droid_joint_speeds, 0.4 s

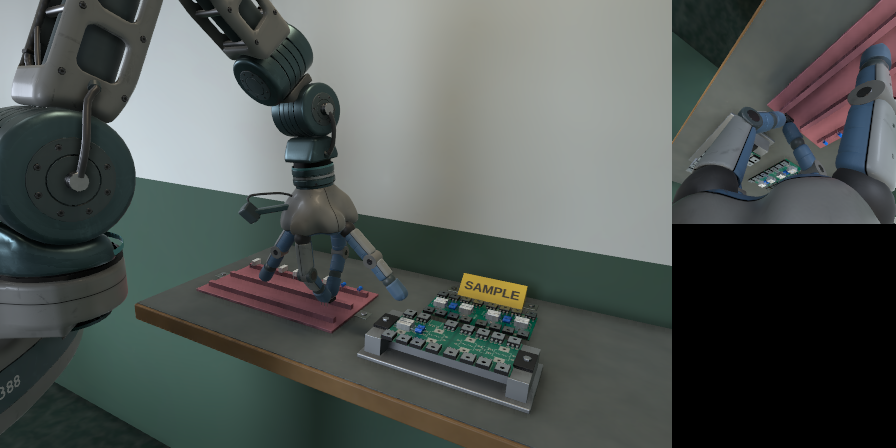R joints -3 -44 15 124 7 35 -14, 487 230 60, 13 0 -99, 55 83 7, 2, tips 0 -10 158, 117 0 144, 0 11 158, -117 0 144. Torso joints 557. Base. Camera 455 -417 341, 6 96 -27, 100 -6 3

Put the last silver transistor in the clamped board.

[0.15, 0.26, 0.17, -0.49, -0.03, 0.28, -0.42, 1.00, 0.000, 0.000, 0.000, 0.000, 0.000, 0.000, 0.000, 0.000, 0.000, 0.000, 0.000, 0.000, 0.000, 0.000, 0.000, 0.000]
